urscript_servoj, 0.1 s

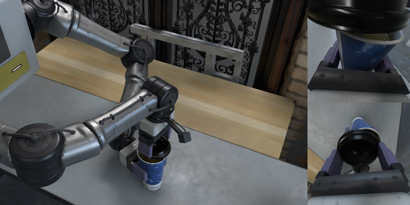R joints 85 -1 -92 72 86 -92 81, 533 88 184, -3 -9 -100, -15 -99 9, 81. L joints 52 35 -98 106 130 63 110, 535 71 90, 95 -32 0, -32 -95 0, 71. Torso joints 303. Base. Camera 824 -482 919, -34 66 -67, 89 45 -1
servoj([1.4812, -0.0136, -1.6009, 1.2523, 1.5024, -1.6085, 1.4171]) # right
rq_move(36) # right
servoj([0.8997, 0.6039, -1.7022, 1.8449, 2.2739, 1.0928, 1.9133]) # left
rq_move(61) # left
set_torso([0.303])
set_base([0.000, 0.000, 0.0000])

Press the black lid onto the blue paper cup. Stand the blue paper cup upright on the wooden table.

servoj([1.4721, 0.0498, -1.5840, 1.3439, 1.4845, -1.5650, 1.4440]) # right
rq_move(47) # right
servoj([0.8996, 0.6043, -1.7022, 1.8447, 2.2728, 1.0929, 1.9141]) # left
rq_move(70) # left
set_base([0.000, 0.000, 0.0001])
